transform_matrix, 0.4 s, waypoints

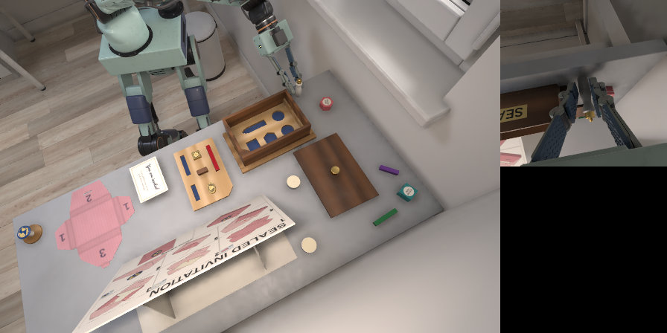R 240 511 34, 61 36 -71, -50 86 0, 22. Base. Camera 810 380 748, -39 -5 -92, 10 99 -9
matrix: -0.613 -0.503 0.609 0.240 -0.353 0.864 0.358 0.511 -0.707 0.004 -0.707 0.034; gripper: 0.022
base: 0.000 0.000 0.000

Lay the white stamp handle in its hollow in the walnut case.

matrix: -0.612 -0.503 0.610 0.240 -0.356 0.864 0.356 0.511 -0.706 0.001 -0.708 0.033; gripper: 0.010
